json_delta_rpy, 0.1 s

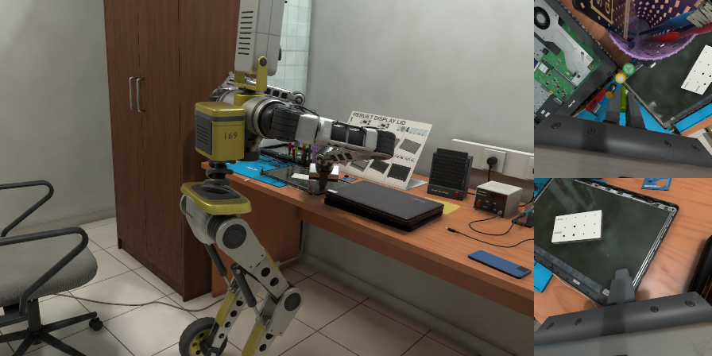R 407 46 772, 37 51 -78, 79 -61 -2, 0. L 496 373 871, 7 2 -100, -68 -73 -6, 10. Base. Camera -671 -1324 1320, 49 82 -29, 86 -50 4

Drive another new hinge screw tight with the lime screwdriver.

{"left": {"position": {"x": -0.1, "y": -0.4, "z": -1.3}, "rotation": {"roll": 0.0, "pitch": 0.1, "yaw": 0.2}, "grip": 0.00}}
